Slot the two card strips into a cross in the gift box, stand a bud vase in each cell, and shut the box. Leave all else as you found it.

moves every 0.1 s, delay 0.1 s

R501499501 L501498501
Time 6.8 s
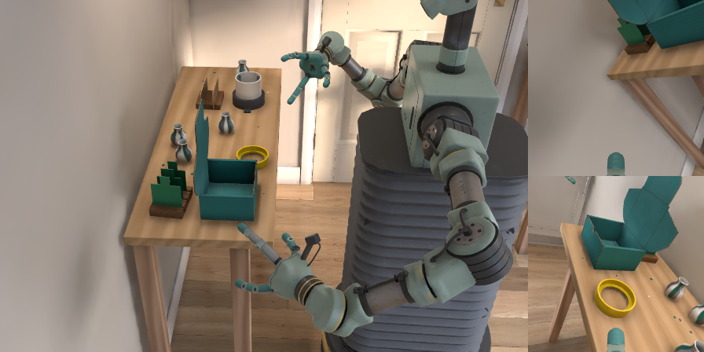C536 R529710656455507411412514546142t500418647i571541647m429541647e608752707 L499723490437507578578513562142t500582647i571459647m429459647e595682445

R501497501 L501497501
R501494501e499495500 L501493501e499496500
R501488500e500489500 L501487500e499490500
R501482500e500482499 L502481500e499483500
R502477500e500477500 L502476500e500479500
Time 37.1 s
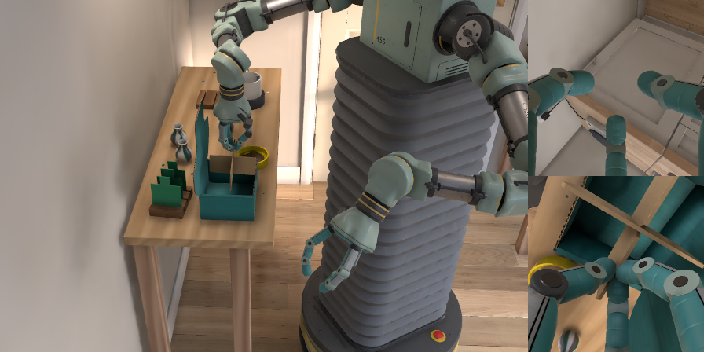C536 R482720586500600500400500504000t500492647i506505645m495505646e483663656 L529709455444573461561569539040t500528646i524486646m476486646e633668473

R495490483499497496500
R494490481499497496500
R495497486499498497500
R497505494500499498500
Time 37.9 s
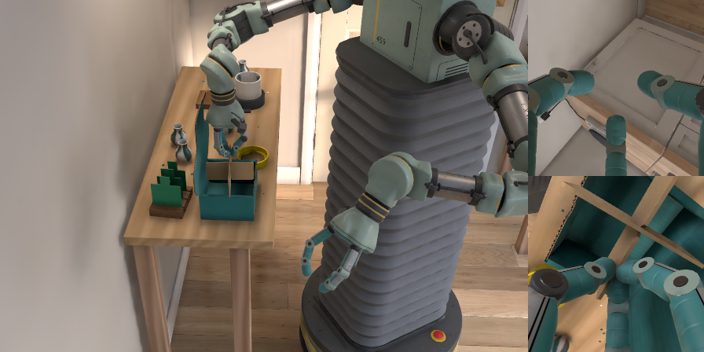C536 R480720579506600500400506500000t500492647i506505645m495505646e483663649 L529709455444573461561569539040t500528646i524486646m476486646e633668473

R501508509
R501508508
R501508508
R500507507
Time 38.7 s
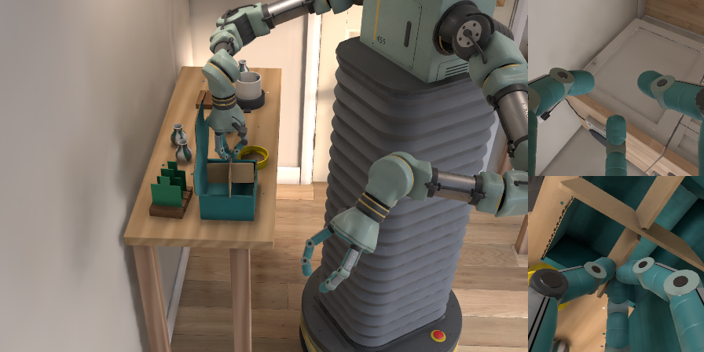C536 R480725583506600500400506500000t500492647i506505645m495505646e484667654 L529709455444573461561569539040t500528646i524486646m476486646e633668473

R502493502
R503487504500499500500
R510486510e498495507
R516491516
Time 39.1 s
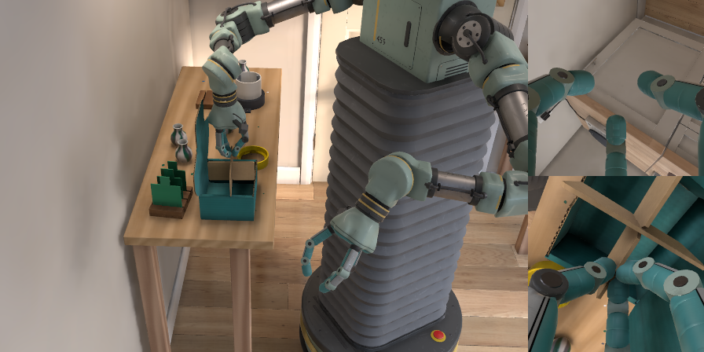C536 R481723584506600500400506499000t500492647i506505645m495505646e484666654 L529709455444573461561569539040t500528646i524486646m476486646e633668473

R518496517
R515497513
R509498508
hold
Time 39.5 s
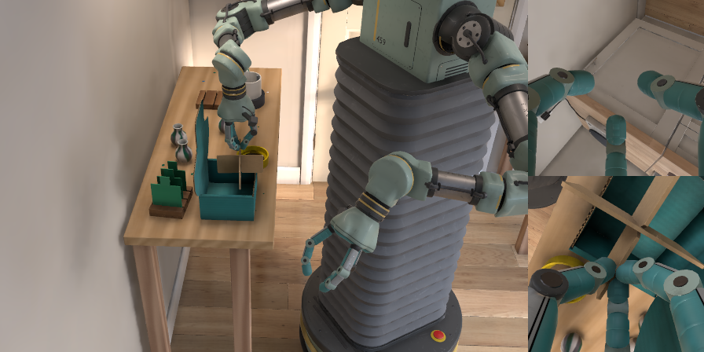C536 R487721589506600500400506499000t500492647i506505645m495505646e483665659 L529709455444573461561569539040t500528646i524486646m476486646e633668473

R501499501500500499500
R500499501
hold
hold
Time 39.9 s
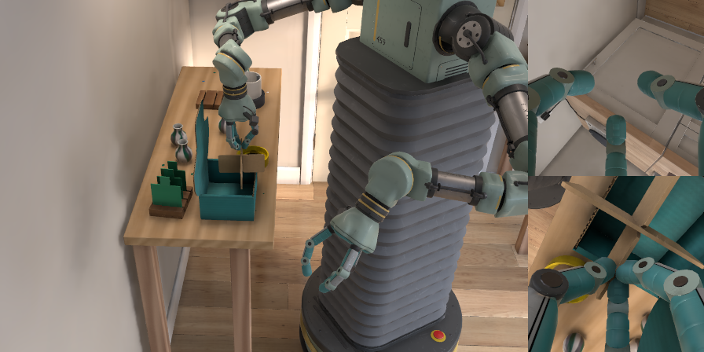C536 R487721589506600500400506499000t500492647i506505645m495505646e483665660 L529709455444573461561569539040t500528646i524486646m476486646e633668473

R497495495
R492492488
R488489481500500501500
R487489478
R487491479
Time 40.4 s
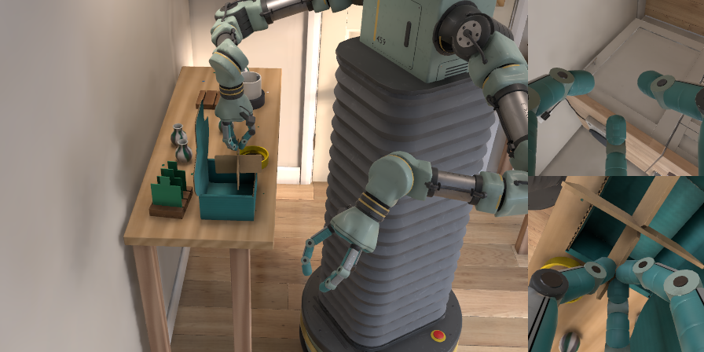C536 R484719585506600500400506499000t500492647i506505645m495505646e483663656 L529709455444573461561569539040t500528646i524486646m476486646e633668473

R489496482
R493502492
R498507501e504511498
R500509508499501501500
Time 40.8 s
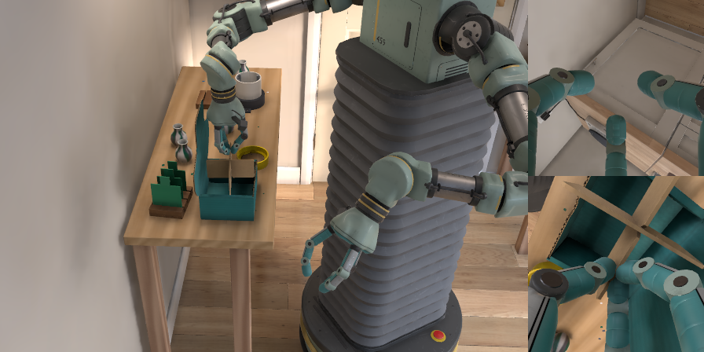C536 R480718578506600500400506499000t500492647i506505645m495505646e482661649 L529709455444573461561569539040t500528646i524486646m476486646e633668473

R501509510
R501509510
R502509510
R501509509
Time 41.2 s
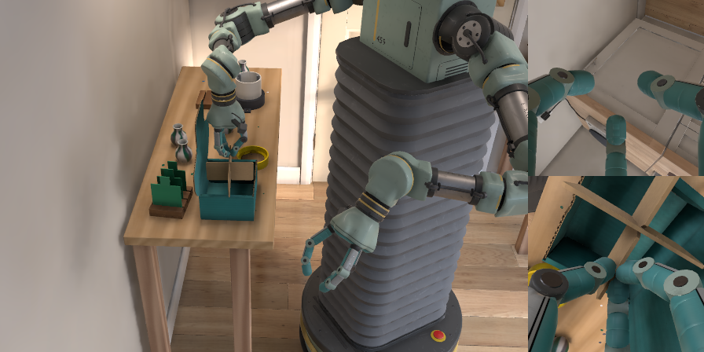C536 R480722581505600500400505500000t500492647i506505645m495505646e483665651 L529709455444573461561569539040t500528646i524486646m476486646e633668473

R501508508
R501505506
hold
hold
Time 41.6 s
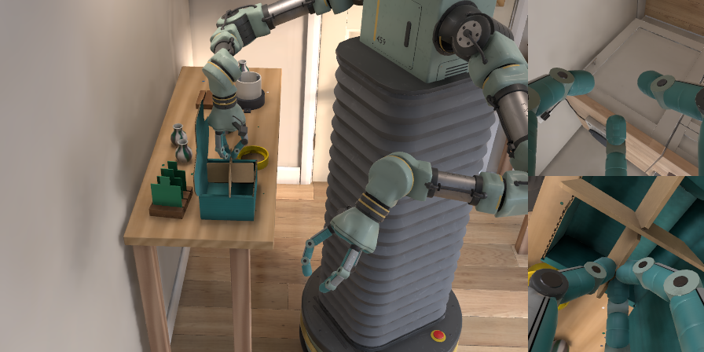C536 R480725583505600499400505500000t500492647i506505645m495505646e484667654 L529709455444573461561569539040t500528646i524486646m476486646e633668473

hold
R501493502501499500500
R503487503
R510486509
